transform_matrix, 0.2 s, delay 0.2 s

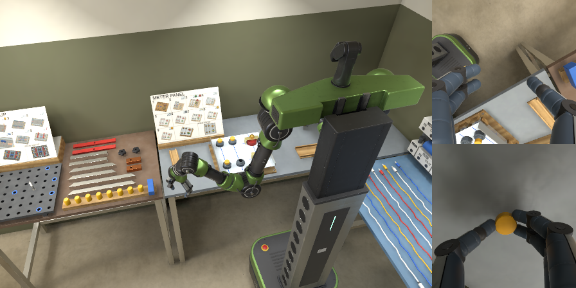R 629 -282 42, 0 0 -100, -85 52 0, 21, tips 0 -19 144, 12 19 146, -12 19 146. L 152 635 201, 0 0 -100, 67 74 0, 64, tips 0 41 145, 12 -40 146, -12 -40 146. Base. Camera -859 701 1423, 71 -18 -68, -25 -97 -2
right matrix: -0.522 -0.853 -0.002 0.629 -0.853 0.522 0.000 -0.282 0.001 0.001 -1.000 0.042; gripper: 0.021; thumb: 0.000 -0.019 0.144; index: 0.012 0.019 0.146; middle: -0.012 0.019 0.146
left matrix: -0.741 0.672 -0.004 0.152 0.672 0.741 -0.001 0.635 0.002 -0.003 -1.000 0.201; gripper: 0.064; thumb: 0.000 0.041 0.145; index: 0.012 -0.040 0.146; middle: -0.012 -0.040 0.146
base: 0.000 0.000 0.000

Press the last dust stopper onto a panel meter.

right matrix: -0.386 -0.922 -0.001 0.614 -0.922 0.386 -0.002 -0.205 0.002 0.000 -1.000 0.128; gripper: 0.006; thumb: 0.000 -0.006 0.140; index: 0.012 0.006 0.142; middle: -0.012 0.007 0.142
left matrix: -0.740 0.672 -0.002 0.152 0.672 0.740 -0.001 0.635 0.001 -0.002 -1.000 0.201; index: 0.012 -0.040 0.147
